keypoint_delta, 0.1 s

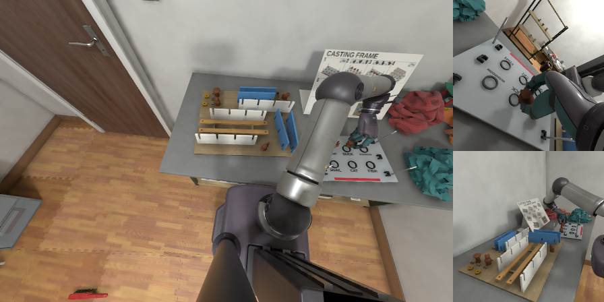R 580 600 343, -11 99 -11, 2 -11 -99, 25, tips 15 27 124, 24 67 125, 6 67 125, -10 43 56, -22 42 51. Base. Camera 671, 0 90 44, 100 0 0

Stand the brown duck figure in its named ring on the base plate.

R507515494501498487497501517t501515496i499494499m500491497r500500500l501499501 B500500500
